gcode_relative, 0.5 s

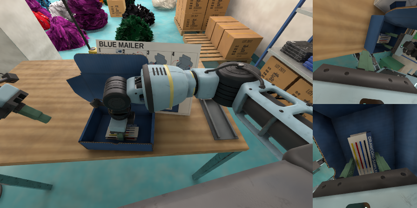R 463 60 33, 3 13 -99, 97 -25 -1, 57. L 499 285 140, -15 -54 -83, -21 -80 56, 0. Base. Head -13 50. Camera 207 -17 472, 63 -15 -77, -23 -97 0

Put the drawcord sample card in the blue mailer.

T1 G91 G1 X-0.3 Y0.4 Z-6.6 A0.0 B0.0 C0.0 S47.1
